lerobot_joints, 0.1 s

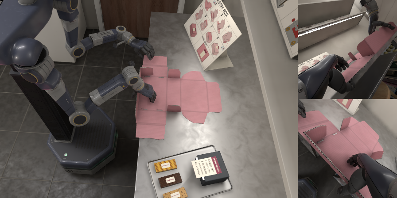R joints 11 25 -38 92 14 -89 17, 468 -54 31, -27 1 -96, 93 25 -26, 84, tips 15 -2 124, 21 96 125, 4 97 125, -12 97 122, -28 97 106. L joints 72 0 -34 79 86 -73 -98, 477 241 12, 58 -42 -70, -57 40 -72, 51, tips 15 -14 125, 21 -80 126, 4 -79 125, -13 -80 122, -28 -82 109. Torso joints 640. Base. Camera 530 -801 1130, -2 56 -83, 100 6 2
{"right_j1.pos": 11.2, "right_j2.pos": 25.2, "right_j3.pos": -38.3, "right_j4.pos": 91.7, "right_j5.pos": 14.5, "right_j6.pos": -88.8, "right_j7.pos": 17.3, "right_grip.pos": 87, "right_thumb_x.pos": 15.0, "right_thumb_y.pos": -2.4, "right_thumb_z.pos": 124.4, "right_index_x.pos": 20.9, "right_index_y.pos": 96.4, "right_index_z.pos": 125.0, "right_middle_x.pos": 4.1, "right_middle_y.pos": 96.7, "right_middle_z.pos": 125.0, "right_ring_x.pos": -12.3, "right_ring_y.pos": 96.6, "right_ring_z.pos": 121.6, "right_little_x.pos": -27.9, "right_little_y.pos": 97.1, "right_little_z.pos": 106.1, "left_j1.pos": 71.9, "left_j2.pos": 0.3, "left_j3.pos": -33.8, "left_j4.pos": 79.4, "left_j5.pos": 85.9, "left_j6.pos": -72.6, "left_j7.pos": -98.5, "left_grip.pos": 53, "left_thumb_x.pos": 15.0, "left_thumb_y.pos": -14.1, "left_thumb_z.pos": 124.6, "left_index_x.pos": 20.8, "left_index_y.pos": -79.9, "left_index_z.pos": 125.8, "left_middle_x.pos": 3.6, "left_middle_y.pos": -79.4, "left_middle_z.pos": 124.9, "left_ring_x.pos": -12.6, "left_ring_y.pos": -79.8, "left_ring_z.pos": 121.7, "left_little_x.pos": -27.8, "left_little_y.pos": -82.1, "left_little_z.pos": 109.3, "t1.pos": 639.5, "forward.pos": 0.0, "left.pos": 0.0, "turn_left.pos": 0.0}

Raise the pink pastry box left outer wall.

{"right_j1.pos": 10.9, "right_j2.pos": 25.4, "right_j3.pos": -38.1, "right_j4.pos": 89.2, "right_j5.pos": 15.7, "right_j6.pos": -90.2, "right_j7.pos": 17.5, "right_grip.pos": 84, "right_thumb_x.pos": 14.9, "right_thumb_y.pos": -2.5, "right_thumb_z.pos": 124.6, "right_index_x.pos": 20.9, "right_index_y.pos": 96.4, "right_index_z.pos": 125.0, "right_middle_x.pos": 2.2, "right_middle_y.pos": 90.0, "right_middle_z.pos": 127.9, "right_ring_x.pos": -12.2, "right_ring_y.pos": 96.8, "right_ring_z.pos": 121.6, "right_little_x.pos": -27.8, "right_little_y.pos": 97.4, "right_little_z.pos": 106.2, "left_j1.pos": 71.8, "left_j2.pos": 0.2, "left_j3.pos": -33.8, "left_j4.pos": 79.6, "left_j5.pos": 85.8, "left_j6.pos": -72.4, "left_j7.pos": -98.3, "left_grip.pos": 52, "left_thumb_x.pos": 15.5, "left_thumb_y.pos": -14.8, "left_thumb_z.pos": 124.2, "left_index_x.pos": 20.9, "left_index_y.pos": -80.0, "left_index_z.pos": 125.9, "left_middle_x.pos": 3.5, "left_middle_y.pos": -79.3, "left_middle_z.pos": 124.9, "left_ring_x.pos": -12.4, "left_ring_y.pos": -80.3, "left_ring_z.pos": 121.7, "left_little_x.pos": -27.7, "left_little_y.pos": -82.6, "left_little_z.pos": 109.2, "t1.pos": 638.7, "forward.pos": -0.1, "left.pos": 0.0, "turn_left.pos": 0.0}
